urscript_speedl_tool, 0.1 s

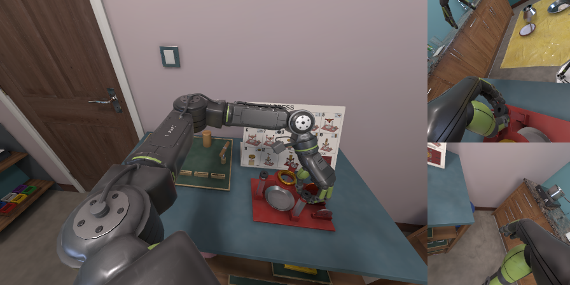R 497 323 -61, 0 100 0, 77 0 63, 96, tips 15 -12 123, 21 106 124, 4 106 125, -13 107 122, -28 104 102. L 277 425 290, 0 100 1, -58 -1 81, 18, tips 18 -31 124, 23 -64 125, 6 -64 125, -10 -43 56, -22 -42 50. Base. Head 51 38. Camera 574, 0 62 79, 100 0 0

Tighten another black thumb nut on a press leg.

speedl(in_tool([0.000, 0.000, 0.000, 0.00, 0.00, 0.00]), a=5) # right
rq_move(0) # right
set_thumb([0.000, 0.000, 0.000]) # right
set_index([0.000, 0.000, 0.000]) # right
set_middle([0.000, 0.000, 0.000]) # right
set_ring([0.000, 0.000, 0.000]) # right
set_little([0.000, 0.000, 0.000]) # right
speedl(in_tool([0.000, 0.000, 0.000, 0.00, 0.04, 0.90]), a=5) # left
rq_move(248) # left
set_thumb([-0.013, 0.003, 0.001]) # left
set_index([0.000, 0.000, 0.000]) # left
set_middle([0.000, 0.000, 0.000]) # left
set_ring([0.000, 0.000, 0.000]) # left
set_little([0.000, 0.000, 0.000]) # left
set_base([0.000, 0.000, 0.00])
set_head([0.00, 0.00])
